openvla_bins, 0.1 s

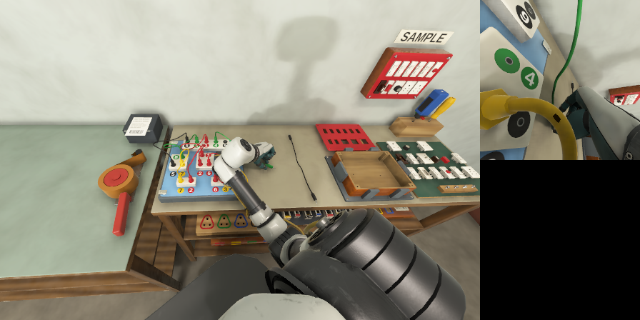R 102 15 726, 47 61 64, 29 -79 55, 6, tips 15 32 124, 15 61 126, 7 44 74, -10 40 66, -22 39 59. Base. Head -38 46. Camera 579, 5 -64 -77

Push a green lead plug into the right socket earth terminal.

128 128 128 128 128 128 0 128 130 128 128 126 128 128 128 128 128 128 128 128 128 128 128 128 128 128 128
